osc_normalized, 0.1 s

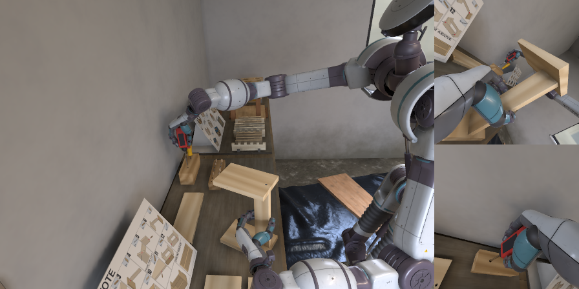R 900 -174 1054, 1 -1 -100, 96 -27 1, 35, tips 9 28 151, 31 79 154, 8 88 155. L 526 253 985, -45 -89 -1, -89 45 -1, 48, tips 22 -24 153, 30 -93 155, 6 -93 155. Base. Camera 531 980 1704, 15 -86 -49, -99 -12 -9

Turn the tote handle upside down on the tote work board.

[0.000, 0.000, 0.000, 0.000, 0.000, 0.000, 0.66, 0.000, 0.000, 0.000, 0.000, 0.000, 0.000, 0.000, 0.000, 0.000, 0.000, 0.000, 0.000, 0.000, 0.000, 0.000, 0.44, 0.000, 0.000, 0.000, 0.000, 0.000, 0.000, 0.000, 0.000, 0.000, 0.000, 0.000, 0.000]
